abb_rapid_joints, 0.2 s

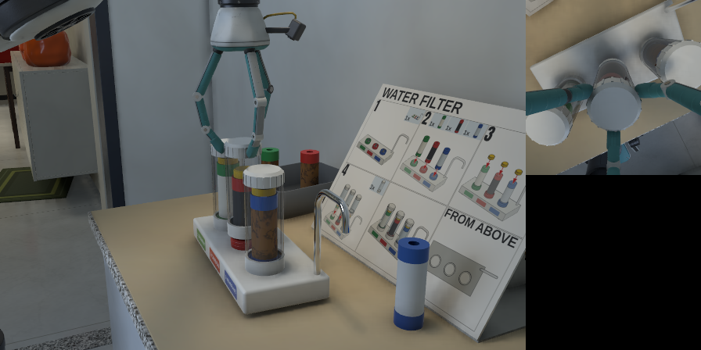R joints 136 61 -106 122 115 -97 -156, 490 -279 204, 0 0 -100, -81 -58 0, 49, tips 0 -30 198, 27 16 199, -27 16 199. Torso joints 263. Base. Camera 235 -1075 409, 32 90 -29, 94 -34 -1
MoveAbsJ [135.8,61.5,-106.1,121.9,114.8,-96.6,-156.4], vmax, fine, tool0;
g_MoveTo 48.9;
Set_thumb [0.0,-30.0,198.5];
Set_index [26.7,16.4,199.1];
Set_middle [-26.9,15.9,199.3];
Set_torso [263.4];
Set_base [0.0,0.0,0.0];

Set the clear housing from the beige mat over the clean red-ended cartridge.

MoveAbsJ [135.5,61.7,-106.2,122.3,114.4,-96.2,-156.2], vmax, fine, tool0;
g_MoveTo 34.2;
Set_thumb [0.0,-11.0,193.5];
Set_index [0.9,0.3,190.2];
Set_middle [-0.7,-0.1,190.4];
Set_base [0.0,0.1,0.0];
